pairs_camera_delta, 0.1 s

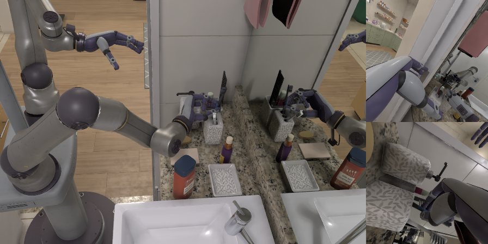R 108 -55 1099, 91 -14 38, -33 -81 49, 7, tips 16 34 137, 23 57 138, 5 58 137, -11 27 71. L -187 -227 1082, 78 62 -6, -56 66 -49, 106, tips 17 12 136, 28 -115 137, 6 -116 138, -18 -116 134. Camera 883, 5 -70 -71

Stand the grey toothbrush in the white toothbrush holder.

R: position x=-5 y=+11 z=+13 grip=-7 thumb thumb_x=+1 thumb_y=+11 thumb_z=-3 index index_x=-1 index_y=-7 index_z=-3 middle middle_x=+0 middle_y=-4 middle_z=-2 ring ring_x=+0 ring_y=+0 ring_z=+0 | L: position x=+0 y=+0 z=+0
